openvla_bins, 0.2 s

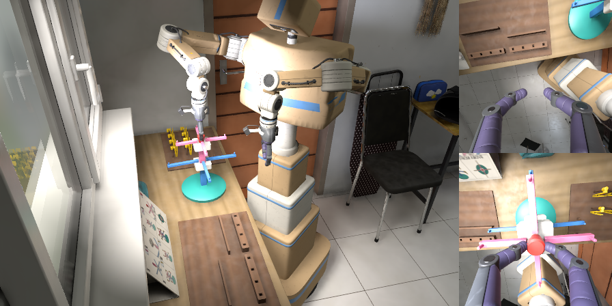R -123 -76 1669, 1 83 56, -13 -56 82, 24, tips 0 -20 145, 0 21 146. L 134 22 1430, 0 82 57, -11 -56 82, 27, tips 0 22 146, 0 -22 147. Base. Camera 1177, -1 -82 -57

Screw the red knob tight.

128 128 128 128 144 139 19 128 128 128 128 128 128 128 128 128 128 128 128 56 128 128 128 128 128 128 128 128 128
